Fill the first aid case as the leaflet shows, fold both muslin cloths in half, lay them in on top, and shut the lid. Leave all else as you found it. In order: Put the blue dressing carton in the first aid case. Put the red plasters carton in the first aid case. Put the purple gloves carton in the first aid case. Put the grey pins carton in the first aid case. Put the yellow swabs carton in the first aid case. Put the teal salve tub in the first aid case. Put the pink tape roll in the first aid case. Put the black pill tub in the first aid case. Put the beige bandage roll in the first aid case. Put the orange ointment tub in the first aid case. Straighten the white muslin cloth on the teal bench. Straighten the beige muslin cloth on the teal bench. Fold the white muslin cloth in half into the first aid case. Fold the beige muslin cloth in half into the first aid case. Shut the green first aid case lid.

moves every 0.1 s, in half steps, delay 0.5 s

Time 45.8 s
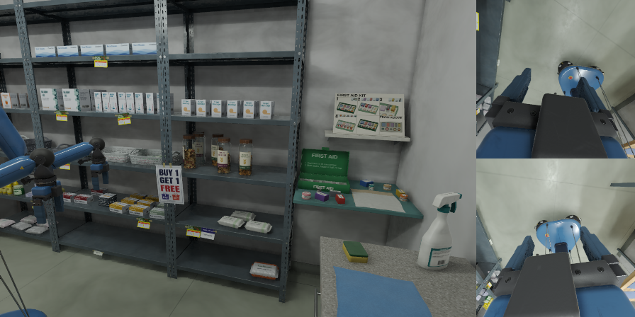C513 R323617487500600500501500400094e254581455 L317623594500600500501500400094e247583561

hold
R504496499501500498500 L497500495
R513490499500500494500 L491500489500502500500
R524480496501498488500 L483502479500506500500
R533472494500496484500 L477504471500508500500
R539466494501496480500 L473504464500508500500
R547462494502496478500 L468504458500508500500
R550458493500498475500 L464506455500510500500
R550456493500496475500 L465506453500510500500
R547454494502496476500 L465506453500510500500
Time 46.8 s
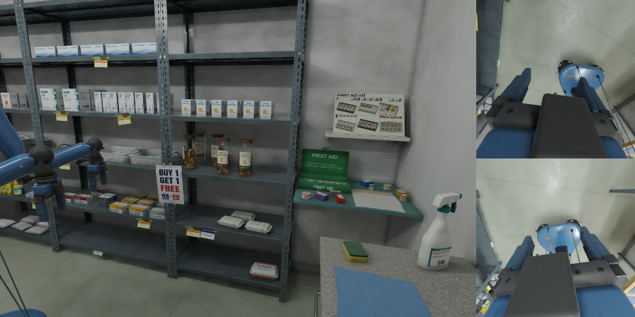C513 R327614487506600501503501400094e254581455 L315624591500600500498500400094e245584560

R545450494502496476500 L464506455498510499500
R543448493502496476500 L464506455498510499500
R541446493502496478500 L465504453499510502500
R538444491502498478500 L467504454499510502500
R535442493502498478500 L466506456500510500500
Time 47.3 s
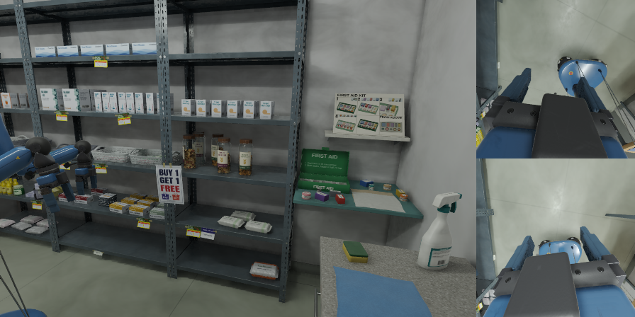C513 R340603485528596502506501400094e256580456 L306625579500600501490501401094e234587553

R533440492501496480500 L464508455500510500500
R531436492501496480500 L465506453498510499500
R529434493503496480500 L465504453498510499500
R525432492503496482500 L464506455500510500500
R523430492503496482500 L464506455500512500500
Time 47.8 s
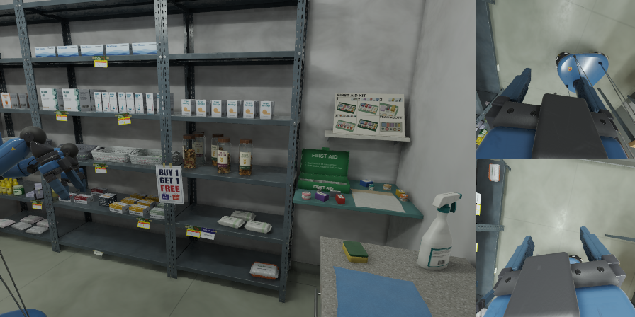C513 R351588483548588505510501400094e260579455 L296627566500600500480500402094e222589549

R521428491503498482500 L464506455499512502500
R519426491502498484500 L465506453498510501500
R519426491502496484500 L465506453498510499500
R517426492502496484500 L464504455500510500500
R517424492502496484500 L464504455500510500500
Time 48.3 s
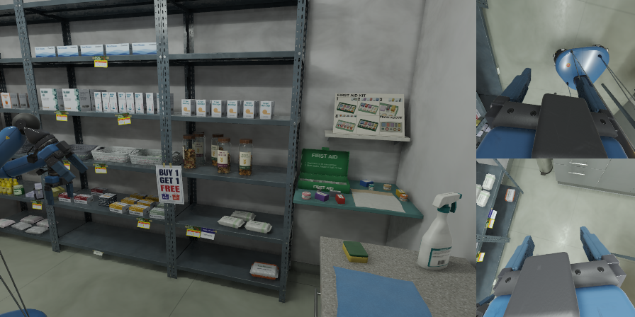C513 R359570481563577509514501401094e264576455 L287629554500600501470501404094e210588547

R517424490502496484500 L464506455498510499500
R519426491503498482500 L465506453498510499500
R519426491503498482500 L467506454499510502500
R517424490502496484500 L464506455499510502500
R517428492502496484500 L468506458498510499500
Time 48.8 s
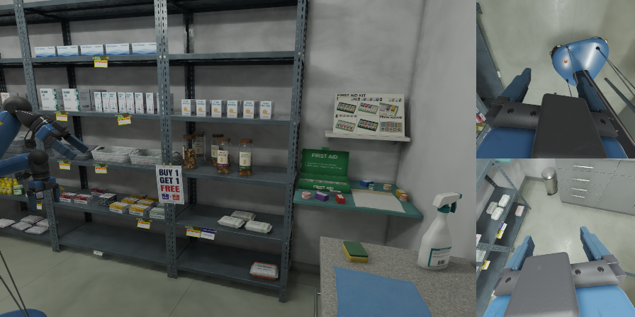C513 R365549479574566513517501401094e271572456 L277630541500600501461501408094e200586550

R514438493504498486500 L471504461498508499500
R512450495503498490500 L477502469498506501500
R507464496500498492500 L483502479499506502500
R505478497 L489502487
R502492499501500498500
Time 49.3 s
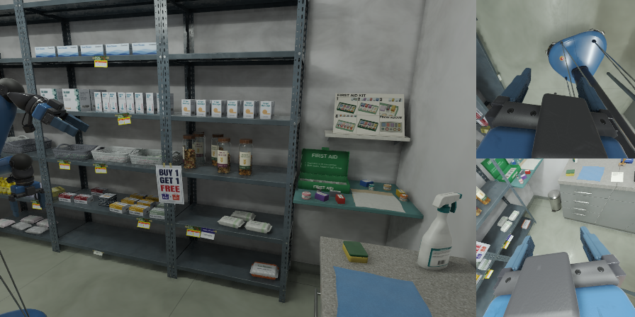C513 R370529476583554517520500402094e279566455 L267632529500600501452501412094e194584558

L500500500498500499500
hold
hold
hold
B501500500
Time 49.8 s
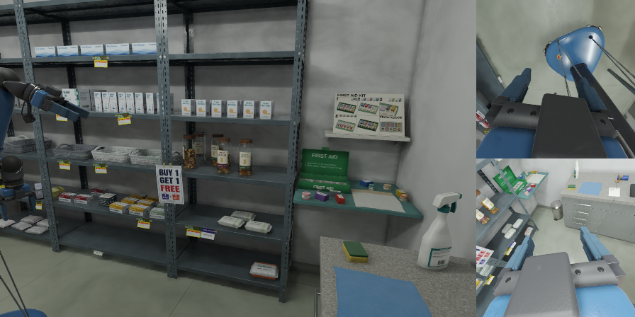C513 R372518475586547519522500402094e284561455 L262633522500600500448500415094e195584563

B503500501
B504500501
B505500501
B506500501
B508500502
B509500502
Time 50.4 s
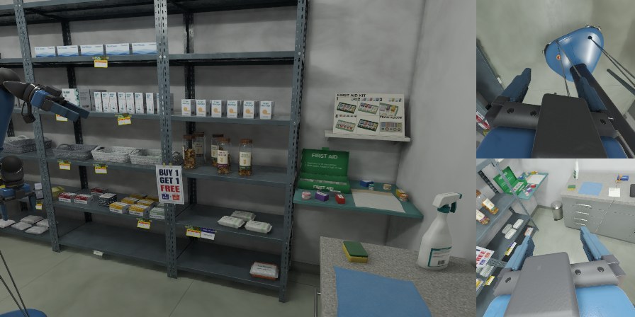C513 R372519475586547519522500402094e285561455 L262633522500600500448500415094e194584563

B510500503
B511500503
B513500503
B514500503
B515500504
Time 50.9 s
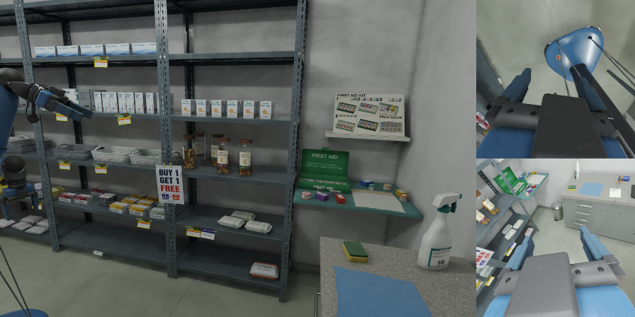C513 R375519476586547520522500402094e288561456 L265633523500600500448500414094e197584563

B516500504
B517500504
B518499504
B520499504
B521500505
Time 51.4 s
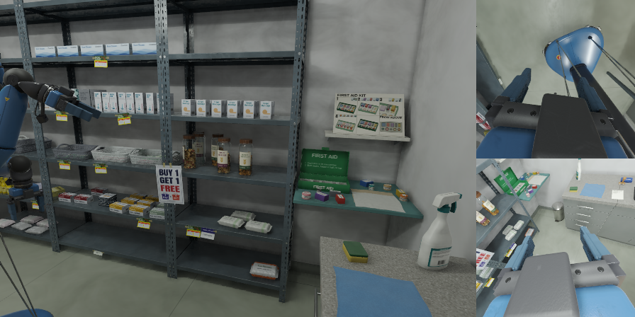C513 R382519478586547520523500403094e295561457 L272633524500600500449500414094e203584563

B521500505
B522500505
B524500506
B525500506
B526500506
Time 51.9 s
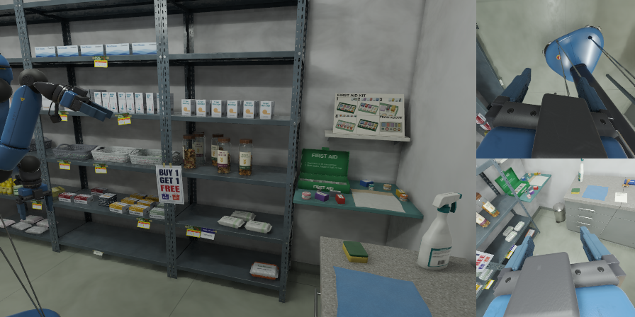C513 R392518481586547522525500403094e305561458 L281633525500600500451500413094e212584563

B527500507
B528500507
B529500507
B530500507
B531500507
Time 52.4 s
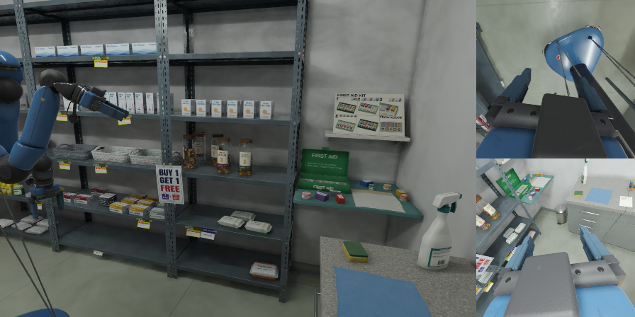C513 R405518485585547524527500404094e319561460 L293633527500600500453500412094e223584564

B531500507
R500500500 B532500508
B533499508
B534499508
B535500508
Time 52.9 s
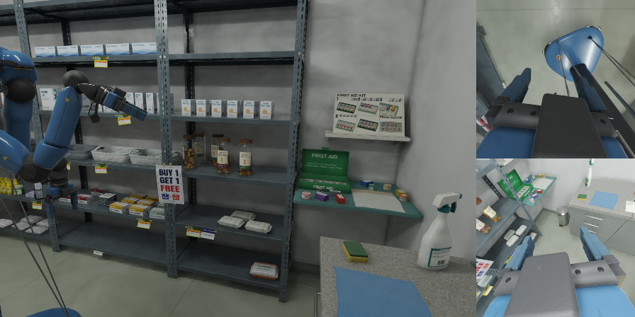C513 R421519491584547526529500404094e335561464 L308633529500600500455500411094e237584565

B535500508
B536500509
B537500509
B537500509
B537500509
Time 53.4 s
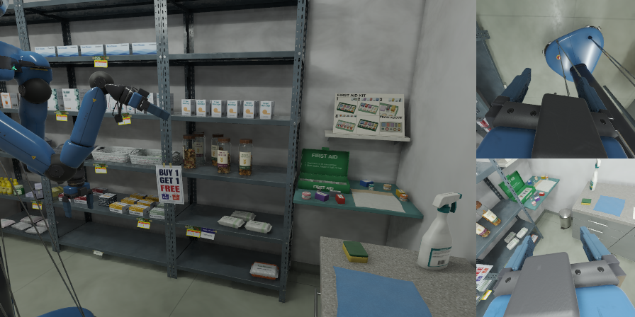C513 R439519497584547528532500405094e354561468 L325633533500600500458500409094e253584566

B538500509
B539500509
B540500509
B540500509
B540500510
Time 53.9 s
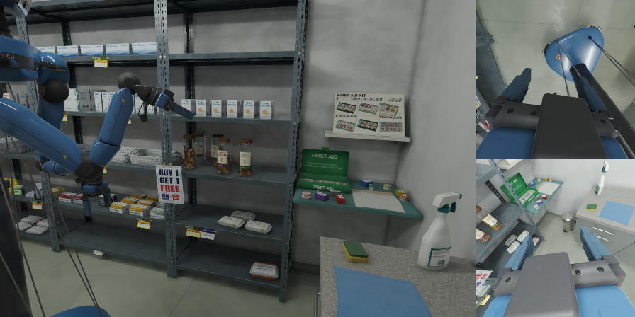C513 R459519506583547531535500406094e375561474 L343633537500600500461500408094e270584568

B540500510
L498498499 B541500510
B541500510
B541500510
B542499509
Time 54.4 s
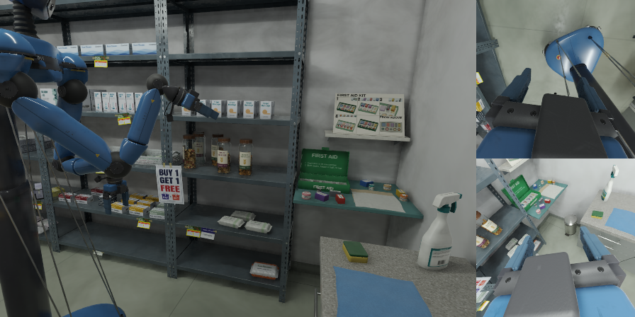C513 R480519515581547534539500408094e397561480 L364633543500600500464500407094e289584571

B542499510
B542500510
B542500510
B542500510
B542500510
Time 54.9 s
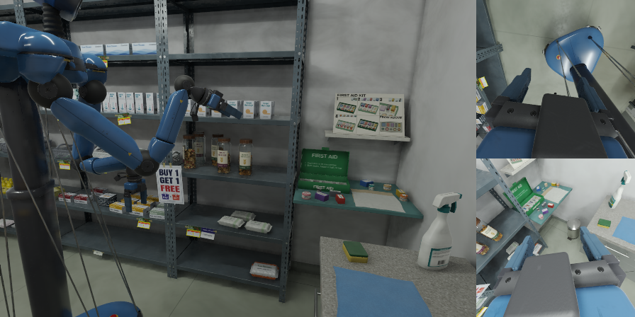C513 R501519526580547537542500409094e420561488 L384632549500600500467500405094e309584575

L500500500 B542500510
B542500510
B542500510
B542500510
B542500510
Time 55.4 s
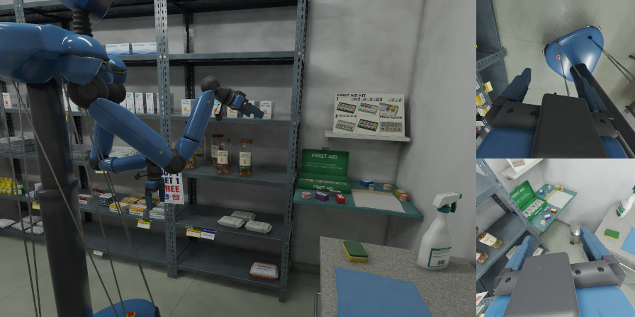C513 R523519538579547540546500411094e443561497 L405633557500600500471500404094e329584579

B541500510
B541500510
B541500510
B540500509
B540500509
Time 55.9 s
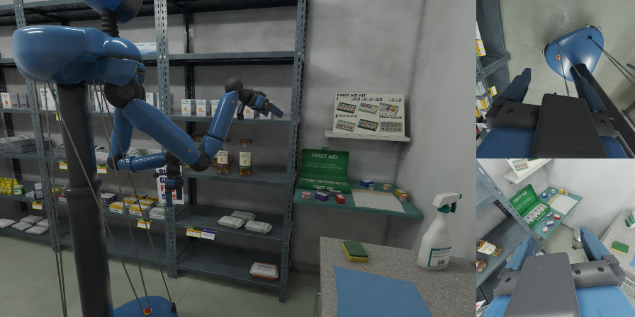C513 R544519551577547543549500413094e466561507 L426633565500600500475500403094e349584585

B540500509
B539500510
B538500510
B538500509
B538500508
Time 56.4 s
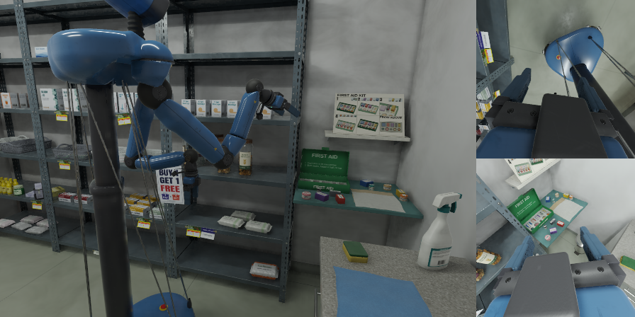C513 R565519565575547546552500415094e488561518 L446633574500600500478500402094e368584591

B538500509
B537500509
B536500509
B535500508
B535499508
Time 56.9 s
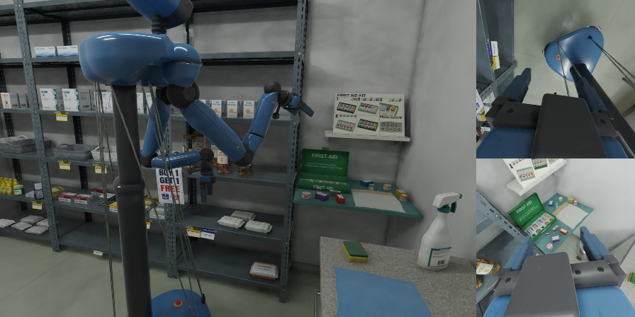C513 R584519578574547549555500417094e509561528 L464633583500600500482500402094e386584597

B534499508
B533500508
B532500508
B531500508
B531500507
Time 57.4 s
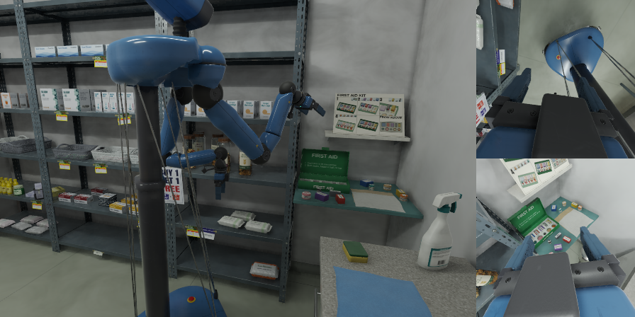C513 R601519592572547551558500419094e528561539 L481633592500600500485500401094e403584604

B530500507
B529500507
B528500506
B527500506
B525500506
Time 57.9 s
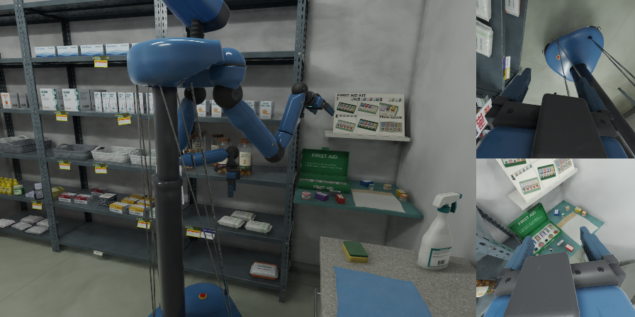C513 R615519603570547553560500420094e544561549 L495633600500600500488500401094e417584610

B525500506
B524500506
B523500506
B522499505
B521499505
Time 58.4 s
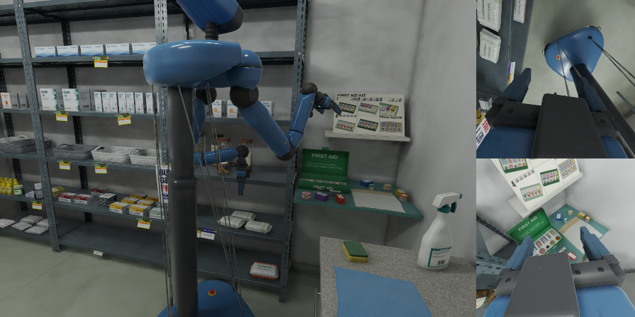C513 R629519615569547555563500422094e559561558 L509633609500600500491500400094e430584616

B519500505
B518500504
B517500504
B516500504
B515500504
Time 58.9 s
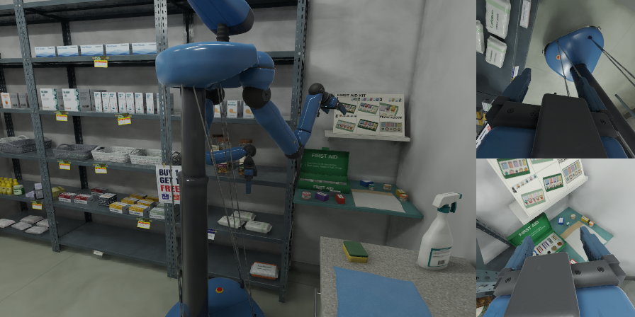C513 R639519624568547557564500423094e570561566 L520633616500600500493500400094e441584621

B514500503
B513500503
B512500503
B510500502
B509500502
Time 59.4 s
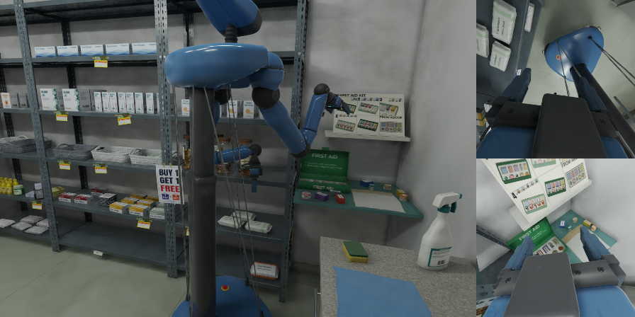C513 R647519632567547558566500424094e579561573 L528633621500600500495500400094e448584625

B508500502
B506500502
B505500501
B504500501
hold
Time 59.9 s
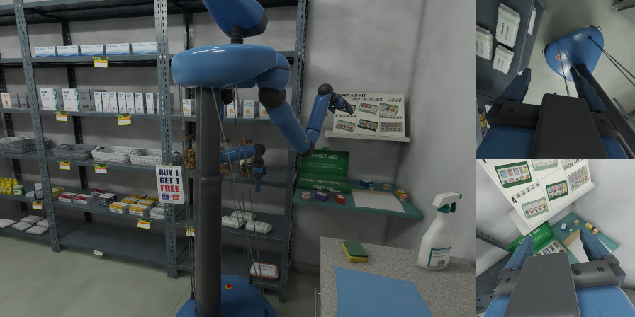C513 R652519637566547558566500425094e585561577 L533633625500600500496500400094e454584628

B501500500
hold
hold
hold
R505508495498498501500 L496500501500498500500
